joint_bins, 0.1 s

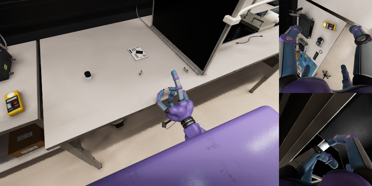R joints -50 28 130 -108 -27 142, 439 -321 55, 100 2 5, -5 -1 100, 84, tips 0 35 122, 25 -1 166, 0 138 162, -25 -1 166. L joints 24 116 134 -111 87 -88, 473 416 362, 53 19 -82, -18 -93 -33, 195, tips 0 110 179, 110 0 179, 0 -110 179, -110 0 179. Camera 89 -28 601, 56 -23 -80, -38 -93 0

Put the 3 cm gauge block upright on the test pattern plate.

129 127 126 120 128 135 109 128 128 128 128 128 128 128 128 128 128 128 128 128 127 128 127 129 128 255 128 128 128 128 128 128 128 128 128 128 128 128
